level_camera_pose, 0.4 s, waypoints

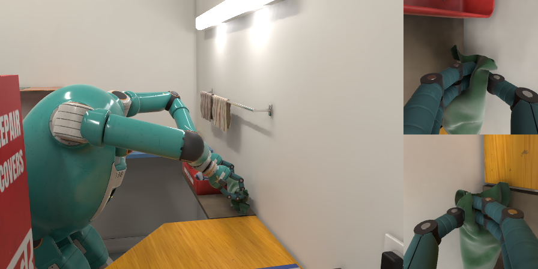R 150 490 1418, 75 65 14, -64 76 -11, 0, tips 0 -8 146, 12 4 146, -12 7 146. L 117 493 1590, 67 73 12, 72 -68 13, 3, tips 0 19 144, 12 0 145, -12 -2 146. Base. Camera 1276, 0 18 98, 100 0 0
R537623604575565514436576489000t500500500i500500500m500500500 L529623647567573512572432513003t500500500i500500500m500500500 B500500500

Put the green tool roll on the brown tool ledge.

R537624604574566513435575489000t500524486i500483491m500482491 L529624647565575512574434513000t500497499i500501499m500503499
